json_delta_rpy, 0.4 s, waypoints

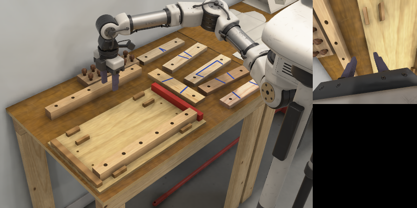R 761 236 114, -1 0 -100, -100 -1 1, 50. Base. Camera -199 969 994, 55 -55 -63, -69 -72 4

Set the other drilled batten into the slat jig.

{"arm": {"position": {"x": 90.4, "y": -12.8, "z": -17.4}}}
